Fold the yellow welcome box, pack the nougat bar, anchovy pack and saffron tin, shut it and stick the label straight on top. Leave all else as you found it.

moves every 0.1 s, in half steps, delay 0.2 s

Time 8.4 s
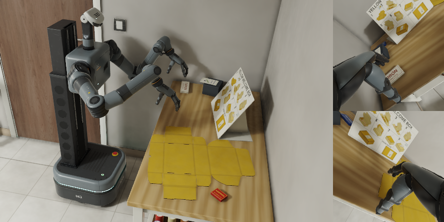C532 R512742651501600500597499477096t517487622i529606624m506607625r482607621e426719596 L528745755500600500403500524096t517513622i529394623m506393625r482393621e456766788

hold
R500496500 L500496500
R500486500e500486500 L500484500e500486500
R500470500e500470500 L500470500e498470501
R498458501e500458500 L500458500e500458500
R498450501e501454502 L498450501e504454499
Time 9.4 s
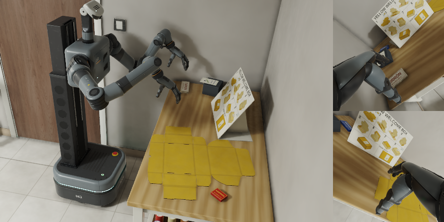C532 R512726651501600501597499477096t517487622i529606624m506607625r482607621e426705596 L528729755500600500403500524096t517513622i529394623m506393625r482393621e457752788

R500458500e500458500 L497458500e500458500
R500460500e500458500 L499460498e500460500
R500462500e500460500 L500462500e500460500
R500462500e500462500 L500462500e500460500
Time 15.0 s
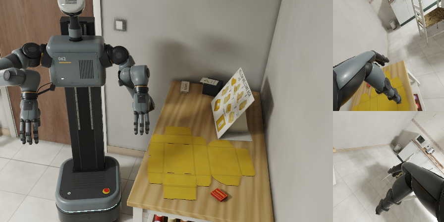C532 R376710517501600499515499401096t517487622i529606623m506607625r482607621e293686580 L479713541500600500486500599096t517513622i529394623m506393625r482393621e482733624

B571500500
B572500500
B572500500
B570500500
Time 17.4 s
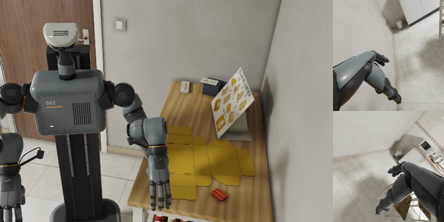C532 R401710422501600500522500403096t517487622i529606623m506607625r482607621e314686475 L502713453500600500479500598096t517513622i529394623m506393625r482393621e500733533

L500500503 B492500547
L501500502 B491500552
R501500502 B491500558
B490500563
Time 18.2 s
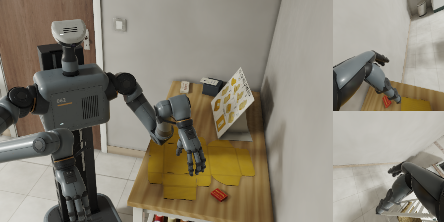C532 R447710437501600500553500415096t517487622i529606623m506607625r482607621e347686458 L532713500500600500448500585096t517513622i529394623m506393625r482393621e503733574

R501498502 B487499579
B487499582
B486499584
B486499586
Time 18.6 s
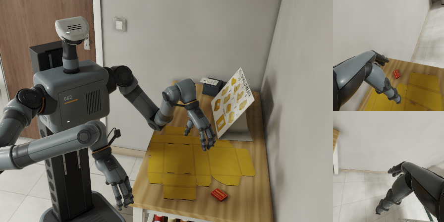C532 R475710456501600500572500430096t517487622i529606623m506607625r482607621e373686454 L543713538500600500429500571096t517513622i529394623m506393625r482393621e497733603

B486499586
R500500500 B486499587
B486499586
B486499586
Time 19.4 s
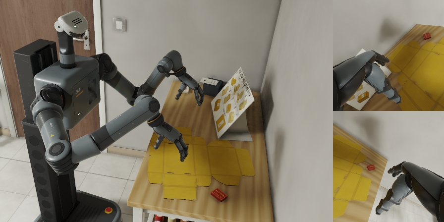C532 R517710522501600500597500478096t517487622i529606623m506607625r482607621e429686465 L532713626500600500403500523096t517513622i529394623m506393625r482393621e462733656

B487499576
B488499573
B489499569
R499500498 B490499564
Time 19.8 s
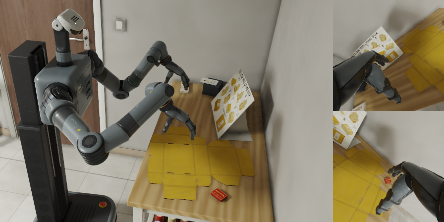C532 R523710550501600501600500497096t517487622i529606623m506607625r482607621e450686478 L517713655500600500400500504096t517513622i529394623m506393625r482393621e439733672

B490499559
L500498497 B491499554
B492499550
R500500497 B493499545
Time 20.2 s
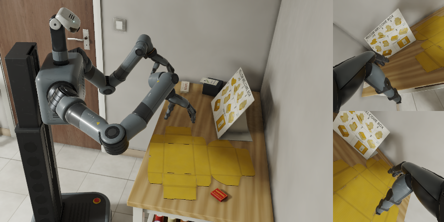C532 R523710576500600501599499516096t517487622i529606623m506607625r482607621e464686492 L498713679500600500401500485096t517513622i529394623m506393625r482393621e418733681

B494499538
L502500499 B494499532
B495499527
B497499521
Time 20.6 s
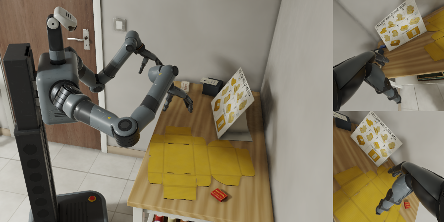C532 R520710594500600501596500529096t517487622i529606623m506607625r482607621e472686503 L482713693500600500404500472096t517513622i529394623m506393625r482393621e404733685

L502500499 B498499515
R502502499 B498499509
R500500497
hold
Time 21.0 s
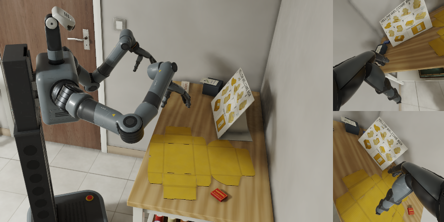C532 R519710600500600501595500533096t517487622i529606623m506607625r482607621e475686508 L477713697500600500405500469096t517513622i529394623m506393625r482393621e398733686

hold
hold
L500500500
R500500500
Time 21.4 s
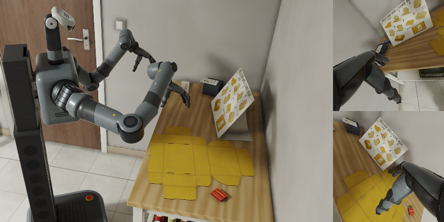C532 R518710600500600501595499533096t517487622i529606623m506607625r482607621e475686507 L477713697500600500405500469096t517513622i529394623m506393625r482393621e398733686

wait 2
B500500500
R498500504503500500500
R495502509507502502500
R492504516512504506500e500502500
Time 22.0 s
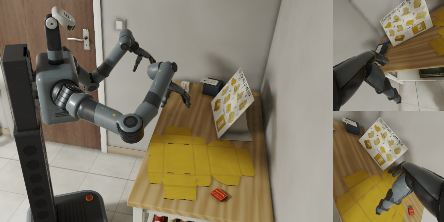C532 R518710600500600502595499533096t517487622i529606623m506607625r482607621e475686507 L477713697500600500405500469096t517513622i529394623m506393625r482393621e398733686

R491506525517506509500e500500500
R488508533524508511500e499502498
R481510540531510516500e498508497
R477508546534512521500e499506498
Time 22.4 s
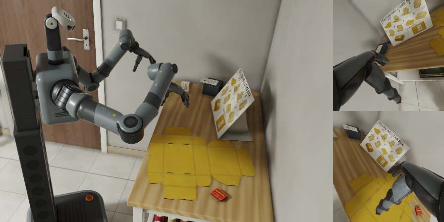C532 R516711606494599515596501528096t517487622i529606623m506607625r482607621e475687507 L477713697500600500405500469096t517513622i529394623m506393625r482393621e398733686

R475504553540516525500e500508503
R473500557545520531500e498512501
R470494559550522537500e498508501
R469488560555526544500e496508495
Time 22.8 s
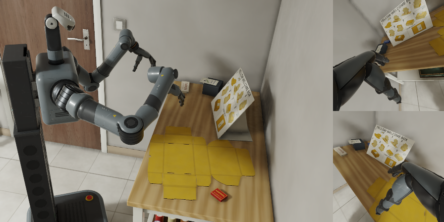C532 R510712618480587544597513519096t517487622i529606623m506607625r482607621e474689508 L477713697500600500405500469096t517513622i529394623m506393625r482393621e398733686

R470480562558530551500e497512500
R473472559560532560500e497514500
R479464554562534569500e496516498
R487458548562536576500e496520501
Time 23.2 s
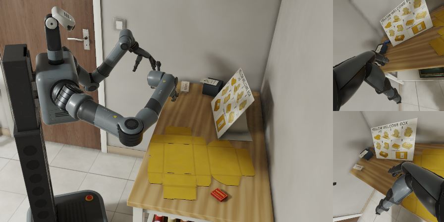C532 R503706633466549580589544510096t517487622i529606623m506607625r482607621e474691508 L476713697500600500405500469096t517513622i529394623m506393625r482393621e398733686

R498454540564538585500e496518501
R512454529563540590500e496516501
R529456518565542596500e494518499
R544458504569542604500e493520498
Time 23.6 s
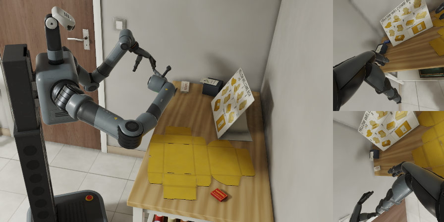C532 R504694642481488597552583521096t517487622i529606623m506607625r482607621e473694508 L477713697500600500405500469096t517513622i529394623m506393625r482393621e398733686

R559460487572542611500e492524499
R578456467581544619500
R595458440589546623500
R610466411598548624500
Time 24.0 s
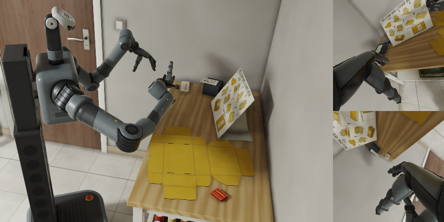C532 R519683639542446573492578562096t517487622i529606623m506607625r482607621e472699508 L477713697500600500405500469096t517513622i529394623m506393625r482393621e398733686

R619488383605552624500e475538484
R613520365605554621500e472536481
R598554359602556613500e471536482
R576588361597560607500e469536484
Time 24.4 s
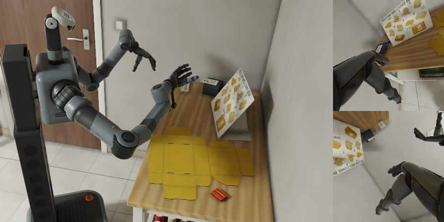C532 R546682613598483513486495599096t517487622i529606623m506607625r482607621e467706504 L476713697500600500405500469096t517513622i529394623m506393625r482393621e398733686

R552612365592564601500e469532484
R525626371584566594500e468528482
R501628375571566587500e466524479
R484624373556562578500e462520471
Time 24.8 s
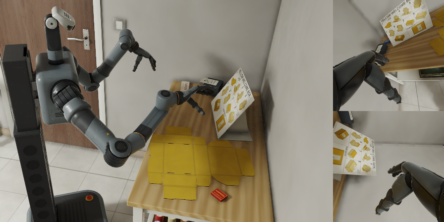C532 R557708583579560485553447566096t517487622i529606623m506607625r482607621e460713500 L477713697500600500405500469096t517513622i529394623m506393625r482393621e398733686

R474608373539552566500e458510462
R466590369526542556500
R463568372517532548500
R459554380511524540500
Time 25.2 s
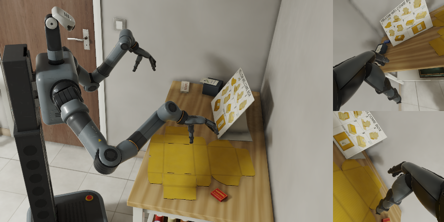C532 R550734556532594489593471521096t517487622i529606623m506607625r482607621e450715492 L477713697500600500405500469096t517513622i529394623m506393625r482393621e398733686

R459538393509518534500
R458528411508514529500
R460518427505512526500
R464512442505510522500
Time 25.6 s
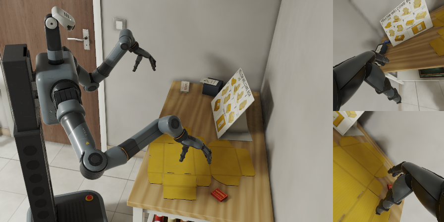C532 R540744533504600494600496506096t517487622i529606623m506607625r482607621e440711482 L477713697500600500405500469096t517513622i529394623m506393625r482393621e398733686

R469508454505506516500e474480477
R472504464504504515500e478478479
R478502472504504512500e487484487
R485500481502504509500e490488490
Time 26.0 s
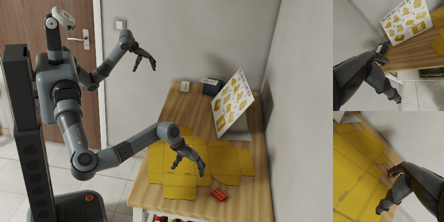C532 R532746523490600499600510501096t517487622i529606623m506607625r482607621e434707477 L477713697500600500405500469096t517513622i529394623m506393625r482393621e398733686

R490500490501502504500
R495500497
hold
hold
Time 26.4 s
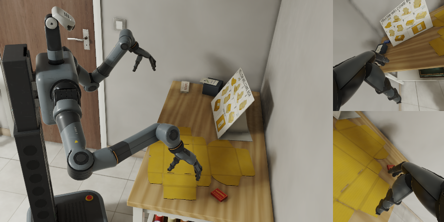C532 R529746520486599500599514499096t517487622i529606623m506607625r482607621e432706476 L477713697500600500405500469096t517513622i529394623m506393625r482393621e398733686

L518510478500504500500e496492514
L538522455500506503500e501490514
L553532441499508506500
L559534433498510504500
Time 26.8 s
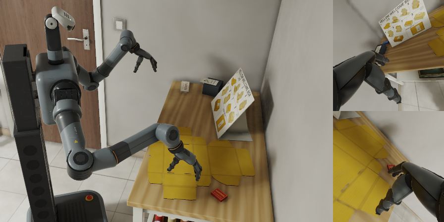C532 R529746520486599500599514499096t517487622i529606623m506607625r482607621e432706476 L480715692499600500404499471096t517513622i529394623m506393625r482393621e398732688

L561536429498510504500
L560536430500510503500
L560536430500510503500
L561536429498512504500
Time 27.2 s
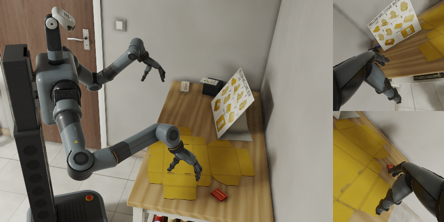C532 R529746520486599500599514499096t517487622i529606623m506607625r482607621e432706476 L493723677495600500403495478096t517513622i529394623m506393625r482393621e405731684

L561536429497512502500
L561536429498510501500
L561536429500510503500
L560534427498510504500
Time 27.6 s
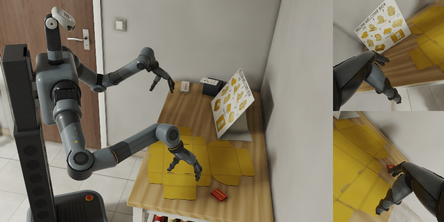C532 R529746520486599500599514499096t517487622i529606623m506607625r482607621e432706476 L506731661492600500401492486096t517513622i529394623m506393625r482393621e414730678

L560534430498510504500
L560536430498510501500
L561536429498512501500
L558534431500510503500e543464477
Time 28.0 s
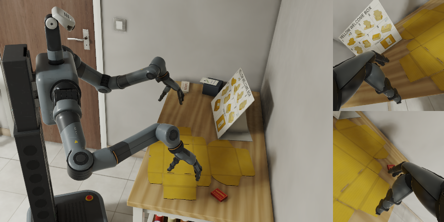C532 R529746520486599500599514499096t517487622i529606623m506607625r482607621e432706476 L519739646488599500401488494096t517513622i529394623m506393625r482393621e424726669

L548528442498508501500e537462486
L535520460498506501500e525470490
L517510479e513484494
hold
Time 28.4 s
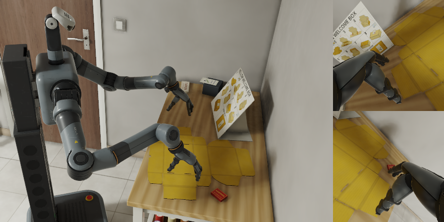C532 R529746520486599500599514499096t517487622i529606623m506607625r482607621e432706476 L530745633485599501401485500096t517513622i529394623m506393625r482393621e432718665

hold
hold
L500500500
L502500499e502486522
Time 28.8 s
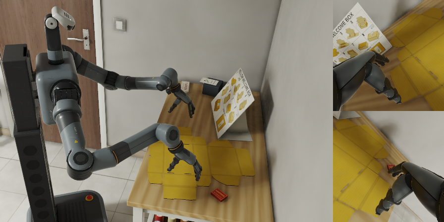C532 R529746520486599500599514499096t517487622i529606623m506607625r482607621e432706476 L530746633486599500401486501096t517513622i529394623m506393625r482393621e432718665

Le505468542
Le507458548
Le506454543
L499498498e505454539
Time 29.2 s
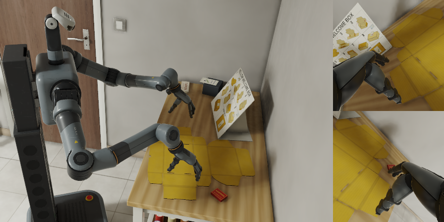C532 R529746520486599500599514499096t517487622i529606623m506607625r482607621e432706476 L530746633486599501401486501096t517513622i529394623m506393625r482393621e433712671

L499498498e504468525
hold
L500500500
hold
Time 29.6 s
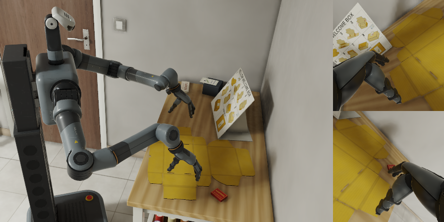C532 R529746520486599500599514499096t517487622i529606623m506607625r482607621e432706476 L530746633486599500401486501096t517513622i529394623m506393625r482393621e434705677

hold
R512520499 L512520499
R523542497498500501500 L523542497
R528556496 L529556495
R526558497 L528558496
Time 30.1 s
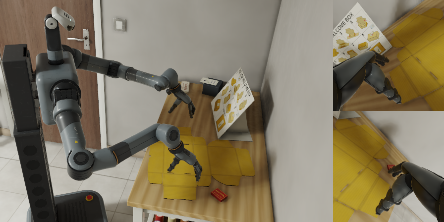C532 R531749520486599500599514499096t517487622i529606623m506607625r482607621e434708477 L532749632486599500401486501096t517513622i529394623m506393625r482393621e435706674

R517550499 L516548498
R507540499 L506538498
R500532500 L502534499
R497528500 L501530502
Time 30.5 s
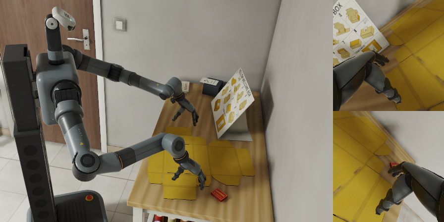C532 R536760519486599500599514499096t517487622i529606623m506607625r482607621e436712480 L537760632486599500401486501096t517513622i529394623m506393625r482393621e437708669

R500516500 L500516500
R500506500 L499504498
hold
hold
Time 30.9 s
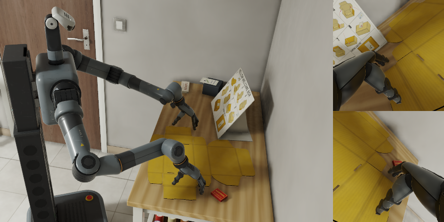C532 R536765519486599500599514499096t517487622i529606623m506607625r482607621e436713481 L537765632486599500401486501096t517513622i529394623m506393625r482393621e436710668

hold
hold
R500502500 L500502500
hold
R498502501 L500504500
